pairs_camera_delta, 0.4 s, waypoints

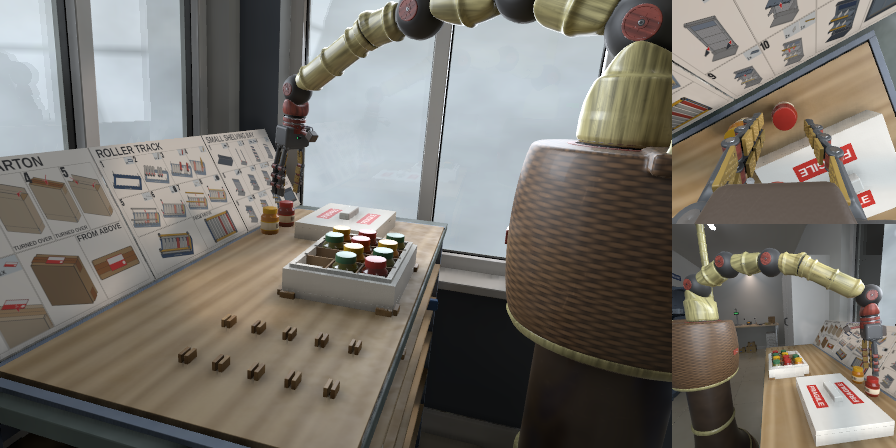R -141 -109 1421, -13 94 32, 68 -15 72, 60. Base. Camera 395, 6 -97 -26

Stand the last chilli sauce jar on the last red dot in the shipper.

position x=-2 y=+15 z=+5 rotation rx=+0.2 ry=+0.0 rz=-0.1 | base forward=+0 left=+0 turn_left=+0.0
